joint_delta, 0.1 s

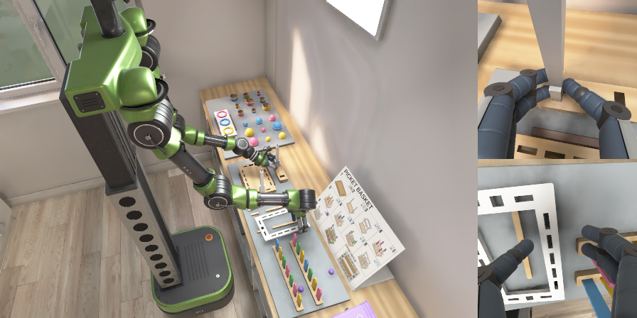R joints 12 18 63 31 -90 73, 554 -280 843, 1 -14 -99, 5 -99 14, 55, tips 0 -37 146, 12 36 147, -12 36 147. L joints -10 0 68 64 -26 36, 598 121 829, 78 14 -61, 11 -99 -9, 10, tips 0 14 146, 12 -13 147, -12 -13 147. Torso joints 769. Base. Camera 178 -983 2070, 13 69 -71, 96 -26 -7

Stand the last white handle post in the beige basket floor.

R500500500500500500501t500500500i500500500m500500500 L500500500500500500492t500492497i500506498m500503499 B500500500
